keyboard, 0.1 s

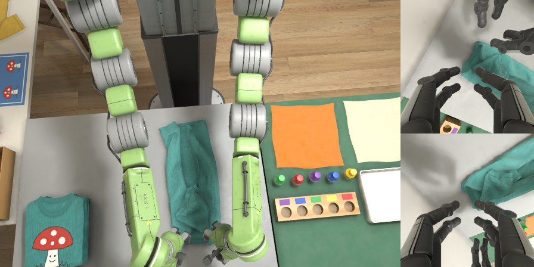R -63 1022 -23, 21 98 3, 35 -10 93, 27, tips 19 -21 146, 18 21 147, -18 21 147, -18 -21 147. L 50 1022 -9, -25 97 -3, -56 -12 82, 27, tips 18 21 147, 18 -21 147, -18 -21 147, -18 21 147. Base. Camera 1179, 0 95 32, 100 0 0

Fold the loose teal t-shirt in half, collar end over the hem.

R> f11 x1 L> f11 x1
